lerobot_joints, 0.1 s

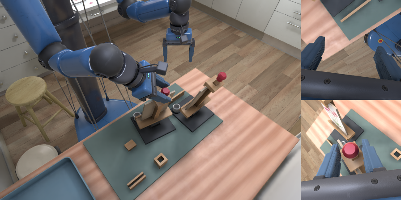R joints 3 9 112 35 -95 155, 549 -111 1097, 38 55 -74, 61 -75 -24, 42. L joints -11 4 115 1 -112 131, 455 142 1020, 11 -3 -99, -86 -50 -8, 94. Torso joints 817. Base. Camera 742 -450 1542, -37 51 -78, 81 59 0
{"right_j1.pos": 2.8, "right_j2.pos": 9.0, "right_j3.pos": 112.4, "right_j4.pos": 34.9, "right_j5.pos": -94.7, "right_j6.pos": 154.6, "right_grip.pos": 44, "left_j1.pos": -10.7, "left_j2.pos": 3.6, "left_j3.pos": 115.2, "left_j4.pos": 0.8, "left_j5.pos": -112.2, "left_j6.pos": 131.1, "left_grip.pos": 100, "t1.pos": 817.0, "forward.pos": 0.0, "left.pos": 0.0, "turn_left.pos": 0.0}

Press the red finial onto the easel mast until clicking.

{"right_j1.pos": 2.9, "right_j2.pos": 9.1, "right_j3.pos": 112.4, "right_j4.pos": 34.9, "right_j5.pos": -94.8, "right_j6.pos": 154.6, "right_grip.pos": 44, "left_j1.pos": -10.7, "left_j2.pos": 3.6, "left_j3.pos": 115.1, "left_j4.pos": 0.8, "left_j5.pos": -112.2, "left_j6.pos": 131.1, "left_grip.pos": 100, "t1.pos": 817.2, "forward.pos": 0.1, "left.pos": 0.0, "turn_left.pos": 0.0}
